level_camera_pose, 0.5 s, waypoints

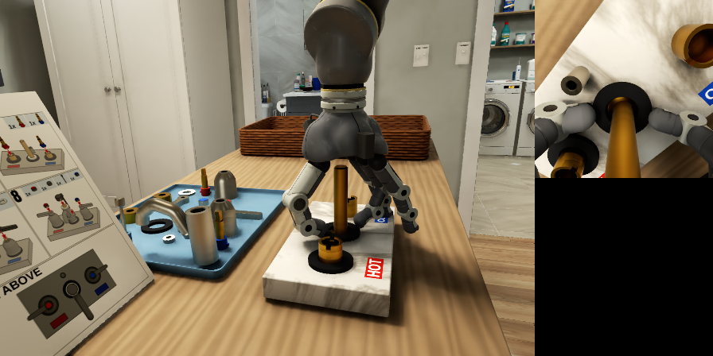R 99 231 514, 0 100 2, 94 0 34, 48, tips 0 -38 160, 30 102 173, 0 33 161, -30 101 173. Base. Camera 1117, -1 28 96, 100 5 0
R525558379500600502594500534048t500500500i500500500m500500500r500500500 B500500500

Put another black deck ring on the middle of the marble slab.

R525557379498600501594502534054t500496506i500501500m500504502
